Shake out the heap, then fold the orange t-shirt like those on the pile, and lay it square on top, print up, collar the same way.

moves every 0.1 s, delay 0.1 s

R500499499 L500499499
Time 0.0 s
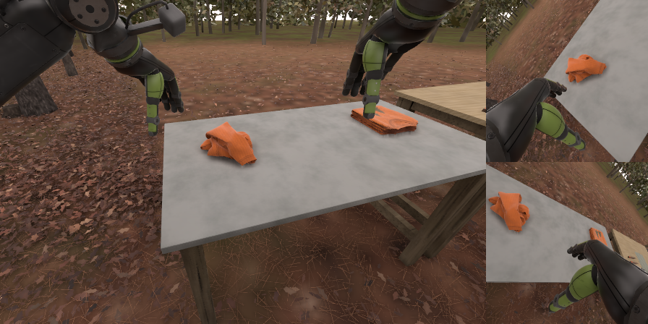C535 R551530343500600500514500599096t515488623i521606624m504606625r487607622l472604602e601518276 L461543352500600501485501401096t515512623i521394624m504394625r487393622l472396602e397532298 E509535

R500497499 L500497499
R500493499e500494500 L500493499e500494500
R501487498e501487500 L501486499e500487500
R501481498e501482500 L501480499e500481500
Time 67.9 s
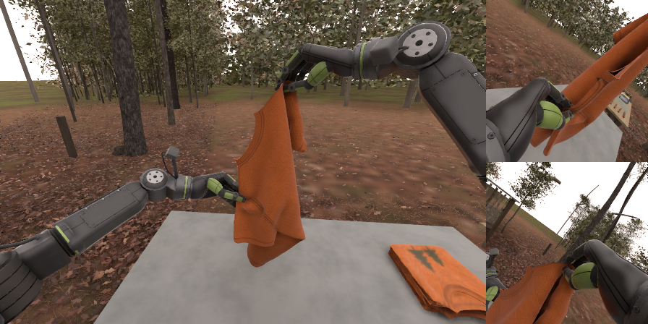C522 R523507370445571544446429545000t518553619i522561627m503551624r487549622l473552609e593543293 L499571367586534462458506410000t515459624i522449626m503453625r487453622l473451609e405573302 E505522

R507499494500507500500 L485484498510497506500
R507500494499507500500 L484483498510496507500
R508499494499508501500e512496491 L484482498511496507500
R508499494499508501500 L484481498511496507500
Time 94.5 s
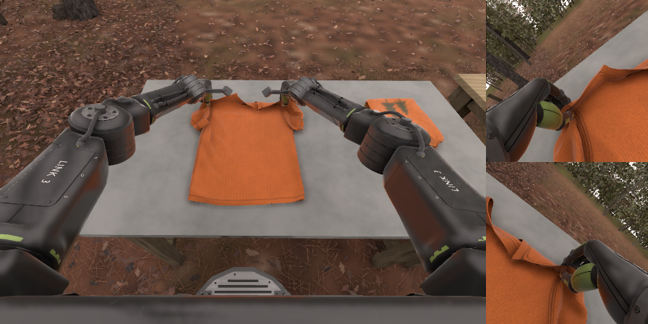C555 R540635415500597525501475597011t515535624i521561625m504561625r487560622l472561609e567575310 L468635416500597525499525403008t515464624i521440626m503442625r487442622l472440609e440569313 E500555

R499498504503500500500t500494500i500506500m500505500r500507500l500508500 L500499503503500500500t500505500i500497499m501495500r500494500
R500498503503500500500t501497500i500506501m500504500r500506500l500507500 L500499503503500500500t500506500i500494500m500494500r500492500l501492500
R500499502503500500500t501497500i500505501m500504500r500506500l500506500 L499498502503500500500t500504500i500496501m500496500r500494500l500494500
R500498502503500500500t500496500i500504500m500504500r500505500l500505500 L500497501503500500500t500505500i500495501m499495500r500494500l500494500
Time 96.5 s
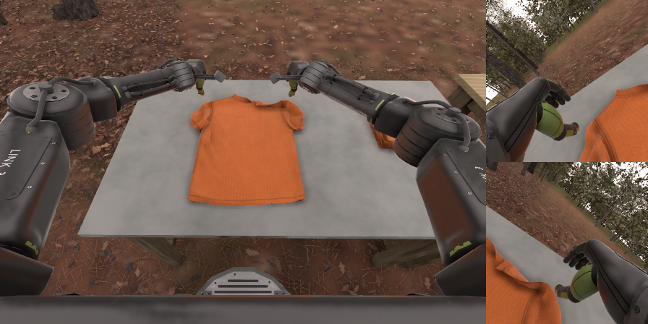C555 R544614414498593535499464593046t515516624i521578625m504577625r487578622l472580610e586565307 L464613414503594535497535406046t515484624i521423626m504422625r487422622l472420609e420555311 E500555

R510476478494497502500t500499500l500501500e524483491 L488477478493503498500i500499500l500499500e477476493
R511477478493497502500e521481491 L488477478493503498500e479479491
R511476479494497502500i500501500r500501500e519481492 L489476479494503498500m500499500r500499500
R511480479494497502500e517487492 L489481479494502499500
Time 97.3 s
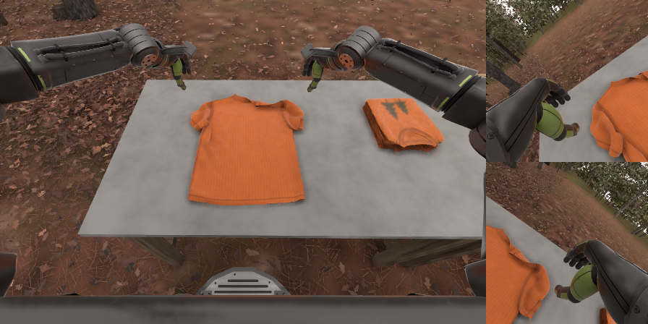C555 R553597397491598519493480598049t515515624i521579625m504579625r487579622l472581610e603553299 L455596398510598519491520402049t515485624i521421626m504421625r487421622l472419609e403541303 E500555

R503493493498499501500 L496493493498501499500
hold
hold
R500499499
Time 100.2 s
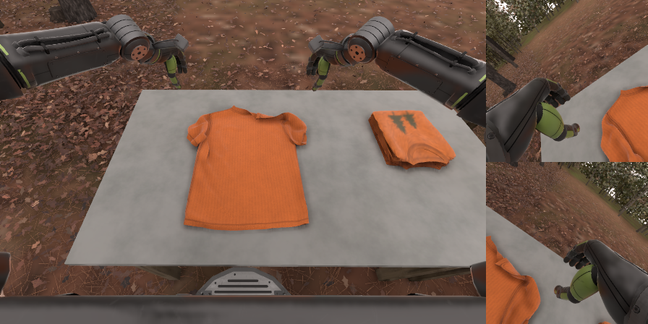C555 R554594395490598517492483598050t515514624i521579625m504579625r487579622l472582610e604553298 L454594396511598517490518402050t515486624i521421626m504421625r487421622l472418609e401540302 E500555

R491506499503501499500 L500501498500503500500r500499500
R487508498504501499500 L499502496500504501500m500499500r500499500l500499500
R484511498505502499500 L500503495499505501500
R482513498506502499500 L500504495499506501500i500499500r500499500
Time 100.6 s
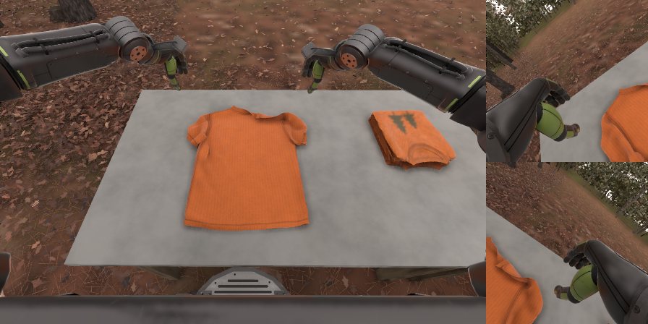C555 R549598395491597521494479597050t515514624i521579625m504579625r487579622l472582610e602555299 L454596395510598516486517403051t515486624i521420626m504420625r488420622l472418609e401541301 E500555

R479516499506502499500 L500504496500507501500
R477517500506502498500 L500505495500507501500t500501500l500499500
R476518499507503498500 L499506494499508501500
R476519499507503498500 L499506493498509502500m500499500r500499500
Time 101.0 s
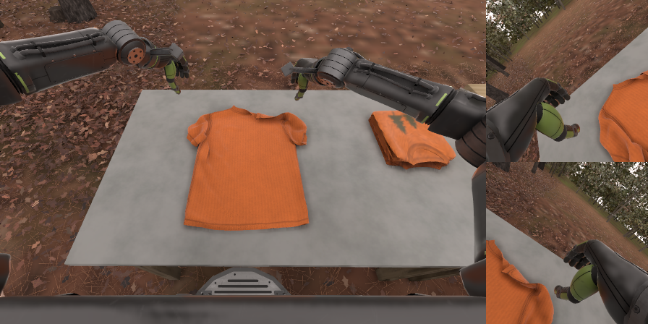C555 R540605395494595530496470595050t515514624i521579625m504579625r487579622l472582610e597562302 L454598393510598514476516404052t515487624i521419626m504420625r488419622l472417609e399543300 E500555

R476519499507502498500 L499507493499510502500
R477520500507502499500e481516507 L500508492499511502500t500501500i500499500
R479520499507502499500 L500508492499511502500
R480519499506502499500 L500508492499511502500m500499500l500499500
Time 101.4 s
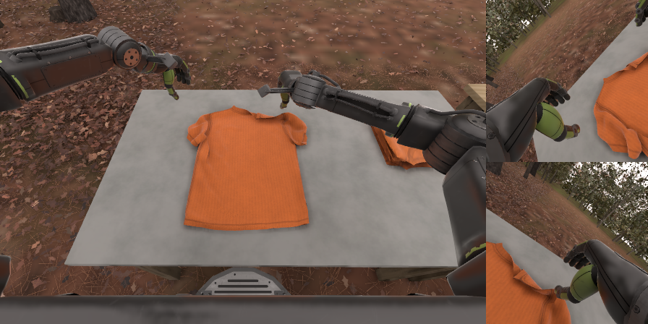C555 R530614396497592540499460592050t515514624i521579625m504579625r487579622l472582610e590569304 L453602390509599510460513409054t515487624i521419626m504419625r488418622l472416609e398545300 E500555

R482518500505502499500 L500508492499511502500
R485517500504502499500 L500508492498512502500t500501500i500499500r500499500
R488515500503501499500 L500509492498512502500
R492513500 L500509492499512502500
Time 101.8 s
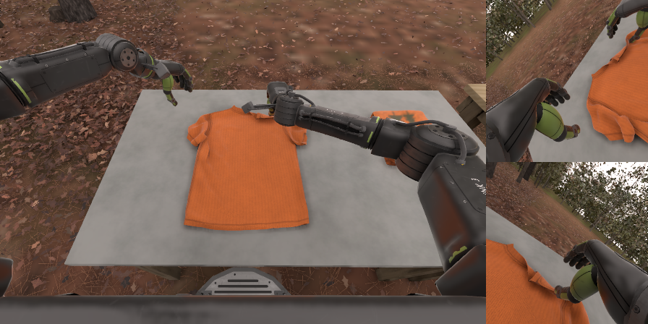C555 R523622396500589546501454589050t515514624i521579625m504579625r487579622l472582610e583576305 L453606387508599507445510417055t515488624i521418626m504418625r488418622l472415609e398550300 E500555

R495512500501500500500 L500508492499512502500
R497511500 L500508492499511502500m500499500r500499500l501499500e504506504
R498511501 L501507493499511502500
R498511501 L500507493499511503500t500501500i500499500
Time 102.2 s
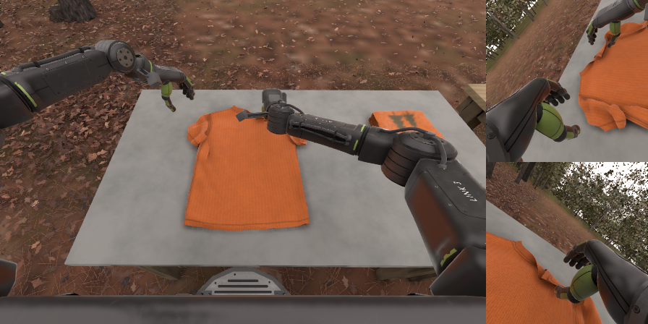C555 R520627397500588547501453588050t515514624i521579625m504579625r487579622l472582610e580579305 L453610384505600504431507428056t515489624i521418626m504418625r488417622l472415609e398553300 E500555

R498510500 L501508493499510502500
R499507501 L501506493499509502500
R500505501 L500506493499509502500
R500503502 L501505494499508501500t500501500i500499500m500499500r500499500l500499500
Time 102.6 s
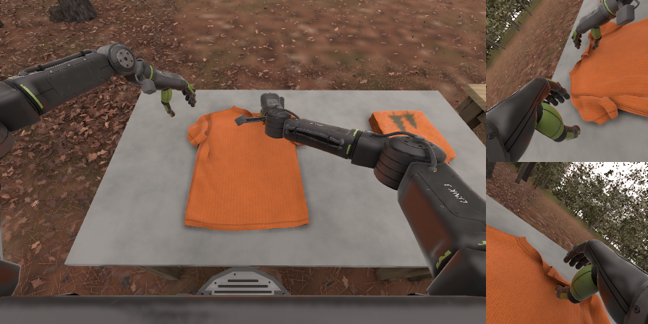C555 R519632398500588547501453588050t515514624i521579625m504579625r487579622l472582610e577582305 L452614382502600502421503439057t515489624i521417626m504417625r488417622l473414609e399555300 E500555

R500501504 L501505495499507501500
R501500506e493497504 L500504495499506501500
R502499508 L500503496499505501500
R501498510 L501502496500504501500t500501500m500499500r500499500
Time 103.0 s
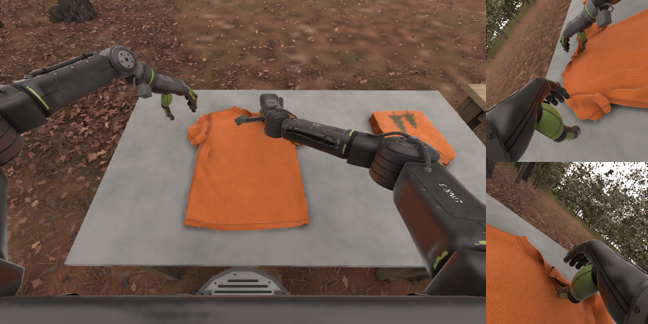C555 R519633400500588547501453588050t515514624i521579625m504579625r487579622l472582610e575581306 L452616380501600500415501447058t515490624i521416626m504416625r487416622l473413609e400557301 E500555

R500497510 L501501497500503501500
R501497511
R501497511
R500496510
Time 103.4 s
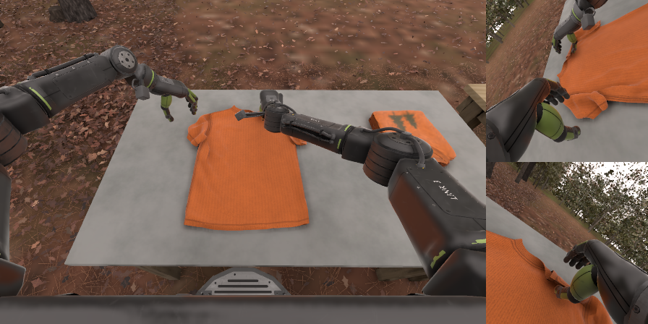C555 R519633405500588547501453588050t515514624i521579625m504579625r487579622l472582610e571580307 L452617379500600500413500451059t515491624i521416626m504416625r487415622l473413609e401558301 E500555

R500494510
R500493510
R500495511
R500496511
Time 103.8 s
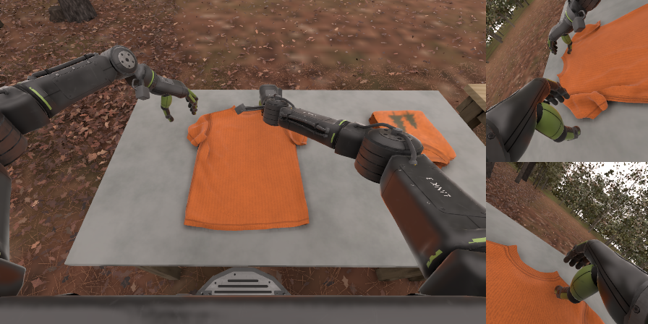C555 R519631410500588547501453588050t515514624i521579625m504579625r487579622l472582610e566579309 L452617379500600500413500451060t515491624i521416626m504416625r487415622l473413609e401558301 E500555

R500497510
R501497510
R501498510501500500500
R500499510502500500500
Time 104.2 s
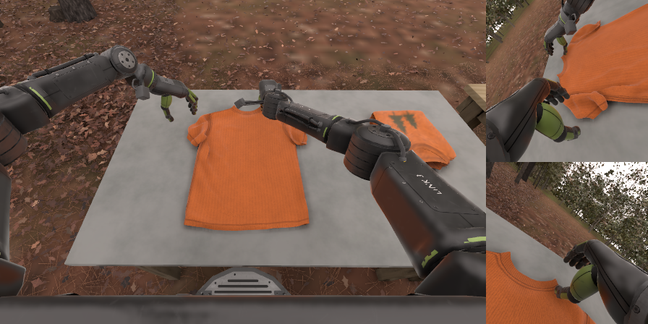C555 R519630416500589547501453588050t515514624i521579625m504579625r487579622l472582610e560578310 L452617379500600500413500451060t515491624i521416626m504416625r487415622l473413609e401558301 E500555

R500500510503501500500
R501501508504501500500
R501500506503500500500
R501499503502500500500
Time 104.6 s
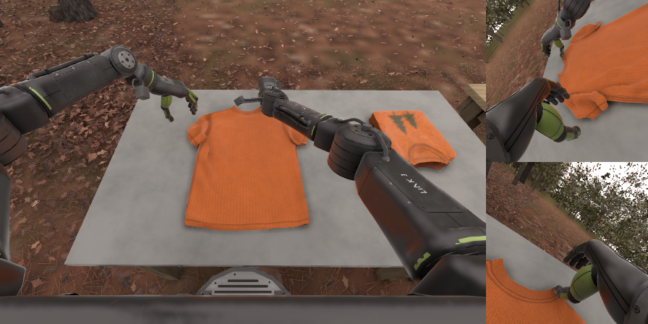C555 R519631420501587550501450587050t515514624i521579625m504579625r487579622l472582610e552579309 L452617379500600500413500450060t515491624i521416626m504416625r487415622l473413609e401558301 E500555

R502495499502499500500
R504492496500499500500
R506486494499498500500
R506481491499497500500e527489503
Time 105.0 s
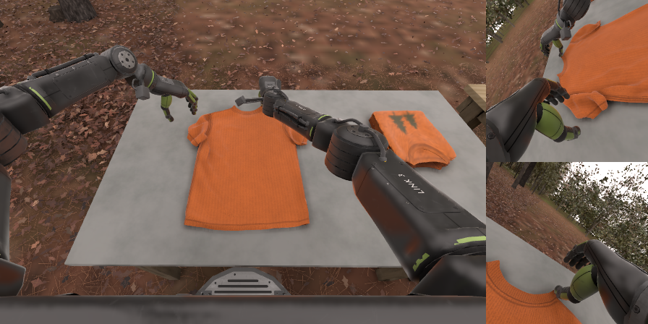C555 R519629421500586551500449586050t515514624i521579625m504579625r487579622l472582610e557578310 L452617379500600500413500450060t515491624i521416626m504416625r487415622l473413609e401558301 E500555

R508478490498497500500
R508477490498497500500
R507479490498497500500
R506480491498497500500
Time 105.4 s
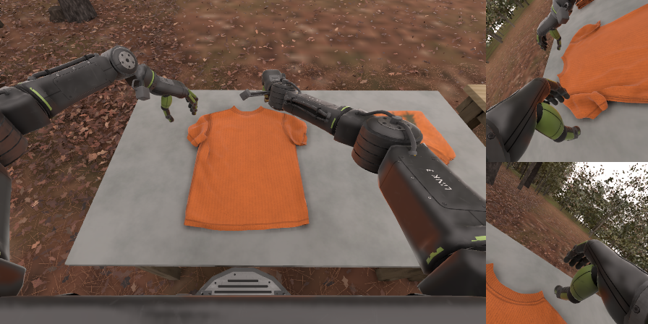C555 R522620417498587549496451587050t515514624i521579625m504579625r487579622l472582610e570572310 L452617379500600500413500451060t515491624i521416626m504416625r487415622l473413609e401558301 E500555

R505484493498498500500
R504490495498498500500
R502495497
R501497498
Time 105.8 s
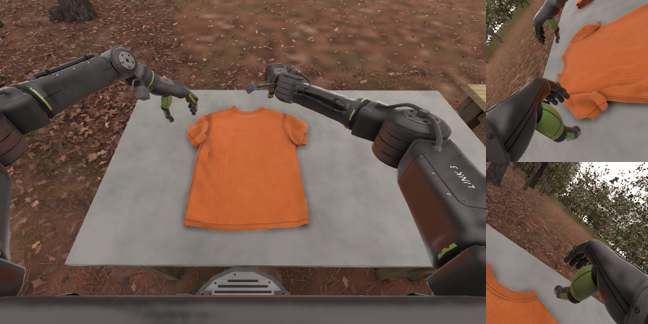C555 R524615415497588547493453588050t515514624i521579625m504579625r487579622l472582610e574569310 L452617379500600500413500450060t515491624i521416626m504416625r487415622l473413609e401558301 E500555

hold
hold
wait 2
R501498500
hold
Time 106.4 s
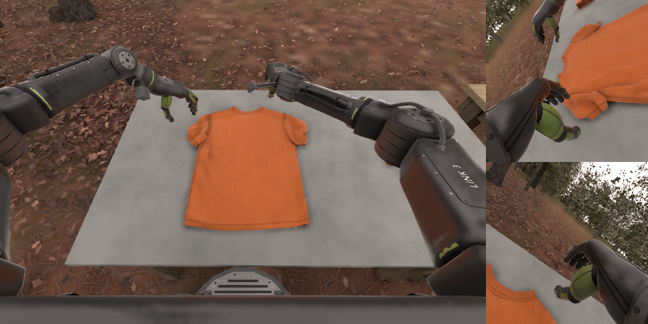C555 R524615415497589546493453588050t515514624i521579625m504579625r487579622l472582610e574569310 L452617379500600500413500451060t515491624i521416626m504416625r487415622l473413609e401558301 E500555

hold
hold
R501499496t500501500 Lt500499500m500501500r500501500
R500498492500498500500t500502500i500499500m500499500r500499500l500499500 L502499499500501500500l500501500
R500498487498496500500t500501500 Lt501493500i500503500m500502500
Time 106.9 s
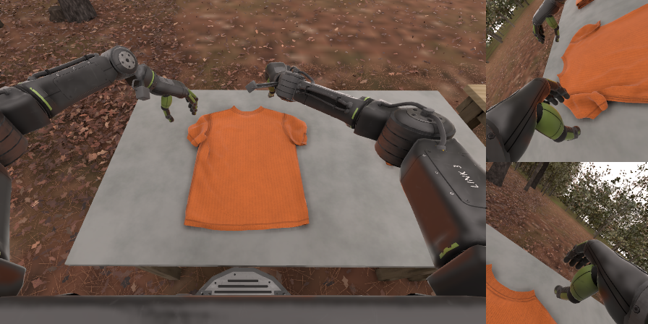C555 R524615414496588546492453588049t515515624i521579625m504579625r487579622l472582610e576569310 L452617379500600500413500451059t515490624i521416626m504416625r487416622l473414609e401558301 E500555

R499497483497495500500t500501500 L502499498500502500500t500499500i500500499m500501500r500501500l500502500
R499496478497493499500e518490497 L501499499t500492500i500504500m500503500r500501500l500501500
R497496474496491499500t500501500i500499500m500499500r500499500l500499500 L501500499500502500500t500501500i500501500m500501500r500502500l500501500
R497495470495490499500 L501499499500503500500
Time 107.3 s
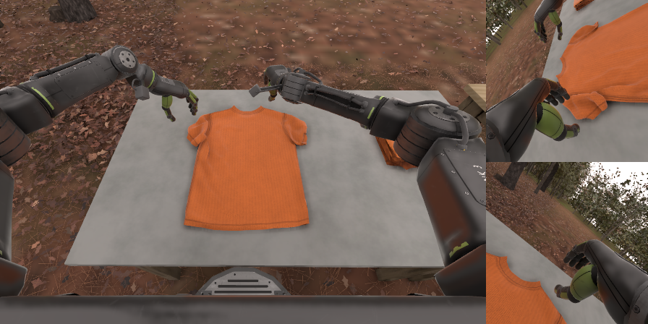C555 R522613405493591542482458589047t515516624i521578625m504578625r487578622l472581610e584565308 L452617379500600500412500453050t515484625i521419625m504419625r488417622l473415609e402558302 E500555

R496495467495490499500r500499500l500498500 L501499499500504500500m500501500l500501500
R496495465495489499500t500506500i500497500m500498500r500499500 L502500500500503500500r500501500
R495495463494488498500t499500500i500499500m500499500r500499500 L502501500501503500500t500499500i500501500r500501500l500501500
R495495462494487498500t500507499i500496499m500497499e517484493 L501501499501504500500t500499500r500501500
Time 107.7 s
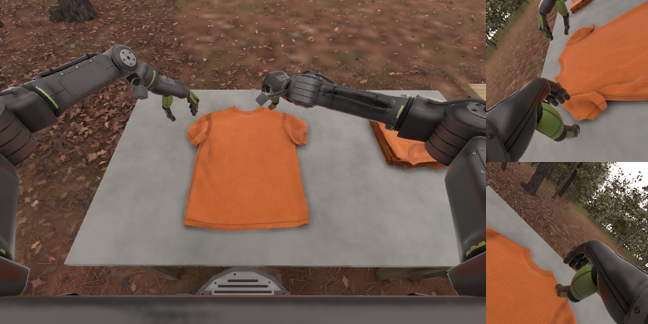C555 R520611390489594533467465587042t515519624i521576625m504576625r487577622l472579610e593561304 L453618380500600500409500458053t515487625i521419625m504419625r488418622l473417609e403559303 E500555

R494495461494487498500t500499500i501500500m500499500r500499500l501499500e517483492 L501501499500504500500r500502500l500501500
R494495461495488499500i500501500e514484493 L502501500500504500500m500501500r500501500
R493496461495488498500t500498500i500501500r500499500 L501501500500504500500r500501500l500501500
R492496463495488498500r500499500 L501500499500504500500t500493500i500504500m500502500r500501500
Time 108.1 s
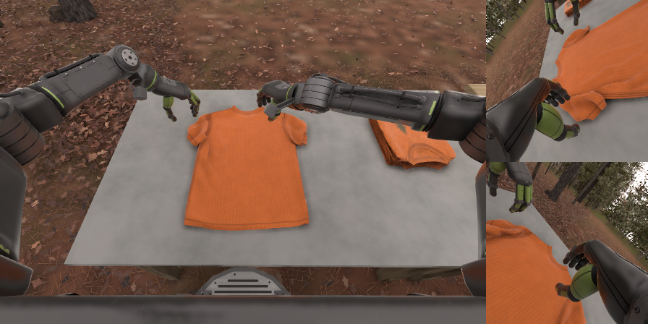C555 R517610373486596524450472582042t515519624i521575625m504575625r487576622l473578610e600555301 L453619380501600500407501464052t515487625i521420625m504420625r488420622l473418609e405560304 E500555

R492496465495488498500r500499500l500499500 L501502499500503500500t500499500i500501500m500501500l500501500
R492497467496489498500t500505500i500498500m500498500r500499500 L501501499500503501500t500491499i500505500m500503500r500501500
R491498469497490498500t500500501i500501500m500499500r500499500l500499500 L501501499500503501500t500501500i500501500m500501500r500502500l500502500
R491499471497491498500t500508499i500496500m500497499r500499500 L501501500500503500500i500499500l500501500
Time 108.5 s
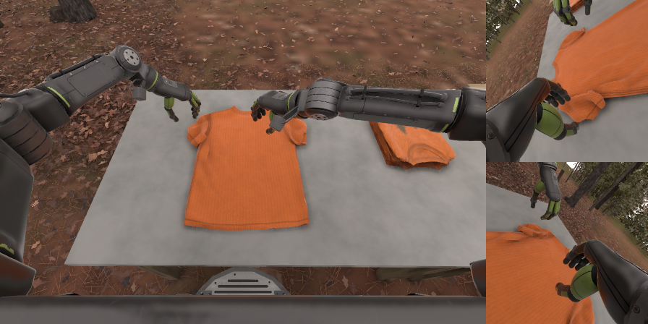C555 R513610359486598517436478574038t515521624i521574625m504574625r487575622l473577610e603551299 L453620380500600500405500468042t515480624i521424625m504422625r488421622l473419609e407561305 E500555

R490499473497491498500t499500500i500501500m500499500r500499500l500499500 L501502500500503500500t500503500i500499500m500501500l500501500
R487500473498490498500t500499500i500499500e495493503 L501502499500503500500l500501500
R483501471498490497500r500499500l500499500e494491505 L501501499501502500500t500499500r500501500
R481502470498490497500 L501501499500502500500i500501500l500501500
